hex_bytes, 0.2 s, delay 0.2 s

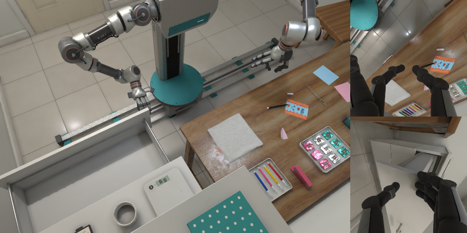R -163 1166 672, 29 43 -86, 38 -87 -31, 33, tips 0 -29 145, 23 27 146, 0 21 144, -23 23 145. L 490 930 793, 0 100 0, 96 0 -28, 15, tips 0 17 145, 23 -103 129, 0 -16 147, -23 -102 129. Base. Camera 1857, 1 87 49, 100 -1 0

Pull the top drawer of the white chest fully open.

79894895F911789657A7A80080080080080080080082881180082A80F800800800800800800DFF800800800800800800800800800800800800800802803
